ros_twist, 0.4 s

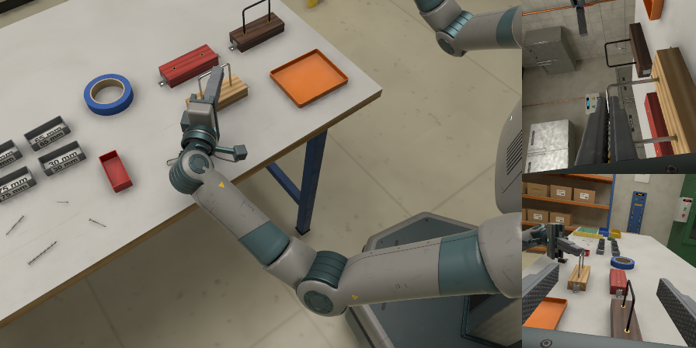R 622 -347 166, 59 81 -7, 81 -59 -1, 128. L 733 -30 103, 19 -98 0, 0 0 -100, 3. Camera 396 619 838, 18 -50 -85, -94 -33 -1

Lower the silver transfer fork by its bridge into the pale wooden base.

right_twist: {linear: {x: 0.000, y: 0.000, z: 0.000}, angular: {x: 0.00, y: 0.00, z: 0.00}}
right_gripper: {position: 0.128}
left_twist: {linear: {x: -0.001, y: 0.000, z: -0.003}, angular: {x: 0.00, y: 0.00, z: 0.00}}
left_gripper: {position: 0.000}
